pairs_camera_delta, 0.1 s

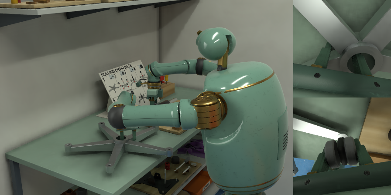R 35 69 1824, -1 97 23, 24 -23 94, 48. L -85 212 1681, 3 95 32, -98 9 -17, 42. Base. Camera 750, -2 -95 -31

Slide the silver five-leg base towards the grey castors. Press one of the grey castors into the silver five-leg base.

R: position x=+0 y=+0 z=+0 grip=-10 | L: position x=+0 y=+1 z=+0 | base forward=+0 left=+0 turn_left=+0.0
